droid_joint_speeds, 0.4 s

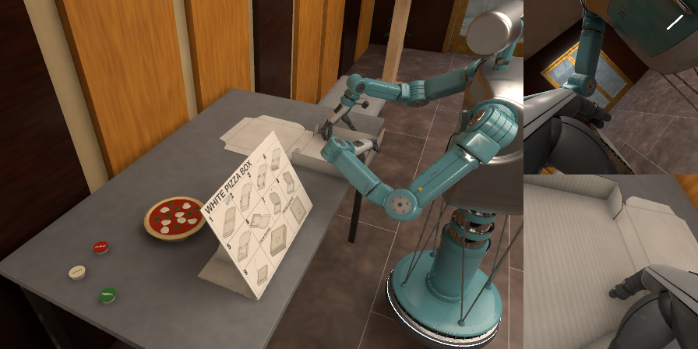R joints 59 17 -45 81 42 -87 8, 567 -110 33, -23 -14 -96, 81 52 -27, 96, tips 12 -13 122, 21 101 126, 5 112 124. L joints 40 28 -28 93 104 -93 -73, 404 97 72, -18 -45 -88, 33 81 -48, 96, tips 17 17 121, 21 -105 125, 4 -106 126. Torso joints 258. Base. Camera 206 1326 885, 37 -72 -59, -89 -45 -2

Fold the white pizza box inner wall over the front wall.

[0.00, -0.01, 0.00, 0.00, -0.01, -0.01, 0.03, 0.00, 0.007, 0.001, 0.000, 0.000, 0.000, 0.000, -0.003, -0.012, 0.002, -0.23, 0.11, 0.12, 0.37, -0.29, 0.48, 0.41, 0.04, -0.003, -0.007, 0.002, 0.000, 0.000, 0.000, -0.003, -0.002, 0.002, 0.000, 0.000, 0.000, 0.000]
